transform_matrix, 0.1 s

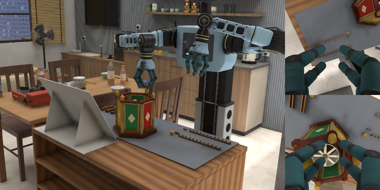R 436 -83 231, 4 2 -100, -34 94 0, 25, tips 18 -20 131, 19 21 131, -19 21 131, -19 -21 131. L 409 187 333, 16 -6 -98, -35 -94 0, 24, tips 19 20 131, 19 -20 131, -19 -20 131, -19 20 131. Base. Camera 1582 962 590, -71 -66 -25, -68 73 2
right matrix: -0.940 -0.338 0.038 0.436 -0.338 0.941 0.017 -0.083 -0.042 0.003 -0.999 0.231; gripper: 0.025; thumb: 0.018 -0.020 0.131; index: 0.019 0.021 0.131; middle: -0.019 0.021 0.131; ring: -0.019 -0.021 0.131
left matrix: 0.924 -0.347 0.163 0.409 -0.342 -0.938 -0.061 0.187 0.174 0.000 -0.985 0.333; gripper: 0.024; thumb: 0.019 0.020 0.131; index: 0.019 -0.020 0.131; middle: -0.019 -0.020 0.131; ring: -0.019 0.020 0.131
base: 0.000 0.000 0.000

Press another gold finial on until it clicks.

right matrix: -0.941 -0.337 0.003 0.436 -0.337 0.941 0.002 -0.083 -0.004 0.001 -1.000 0.232; middle: -0.019 0.020 0.131
left matrix: 0.924 -0.347 0.163 0.409 -0.342 -0.938 -0.061 0.187 0.174 0.001 -0.985 0.333; thumb: 0.019 0.019 0.131; ring: -0.019 0.019 0.131
